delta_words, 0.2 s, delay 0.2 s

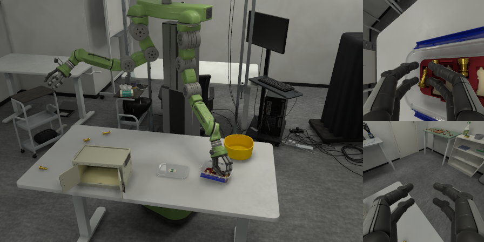R -804 727 1884, -64 54 -55, -65 0 76, 40, tips 18 -28 147, 18 28 146, -18 28 147, -18 -28 146. L 234 1088 1465, 24 79 -57, -79 50 35, 18, tips 18 17 147, 18 -17 147, -18 -18 147, -18 17 146. Base. Camera 1130, 0 46 89, 100 0 0

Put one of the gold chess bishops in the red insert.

R right 0 open 1t500500500i500500500m500500500r500500500 L left 1 down 2 tipaway 0 close 11t500494500i500507500m500506500r500495500 B500500500
